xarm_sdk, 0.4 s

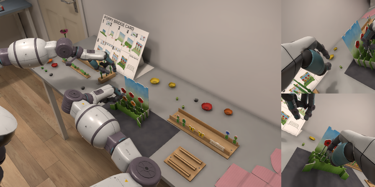R 674 315 86, 50 5 -86, 86 1 51, 0, tips 27 76 142, 30 89 156, 9 55 93. L 720 492 151, 35 -13 -93, -86 33 -38, 0, tips 24 -60 149, 30 -96 155, 8 -54 93. Base. Camera 322 -577 922, 37 67 -64, 85 -52 -4
right.set_servo_cartesian([673.9, 314.5, 85.8, 149.6, -1.9, 92.0])
right.set_gripper_position(0)
right.move_thumb(27.0, 75.8, 141.6)
right.move_index(29.9, 89.4, 155.5)
right.move_middle(8.7, 54.8, 92.8)
left.set_servo_cartesian([720.4, 492.4, 150.6, -157.7, 0.2, -111.1])
left.set_gripper_position(0)
left.move_thumb(23.8, -59.7, 148.9)
left.move_index(29.7, -96.3, 155.0)
left.move_middle(8.4, -54.3, 92.9)
base.move(0.0, 0.0, 0.0)

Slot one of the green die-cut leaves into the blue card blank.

right.set_servo_cartesian([673.4, 316.2, 77.3, 149.8, -2.1, 90.0])
right.set_gripper_position(4)
right.move_thumb(27.2, 79.3, 139.6)
right.move_index(29.6, 85.8, 155.6)
right.move_middle(8.7, 54.5, 92.1)
left.set_servo_cartesian([720.5, 492.0, 150.5, -157.7, 0.2, -111.2])
left.move_thumb(24.0, -60.2, 148.9)
left.move_index(29.7, -96.5, 155.0)
left.move_middle(8.4, -54.2, 92.9)
base.move(0.1, 0.0, 0.0)
